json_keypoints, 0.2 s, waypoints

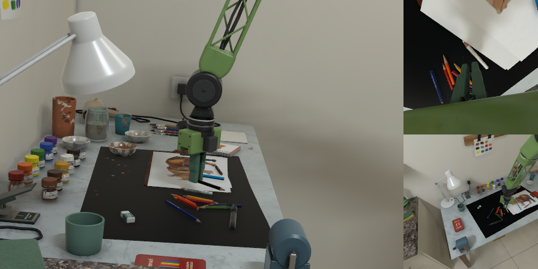R 911 -37 29, 0 0 -100, -64 -77 0, 8. Base. Camera 939 1562 530, -2 -97 -23, -100 0 9
{"arm": {"points": [910.9, -37.0, 148.9, 919.9, -26.3, 28.9, 902.3, -47.4, 28.9]}, "base": [0.0, 0.0, 0.000]}

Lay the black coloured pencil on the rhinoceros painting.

{"arm": {"points": [917.0, -63.1, 154.9, 926.0, -52.5, 34.9, 908.3, -73.6, 34.9]}}
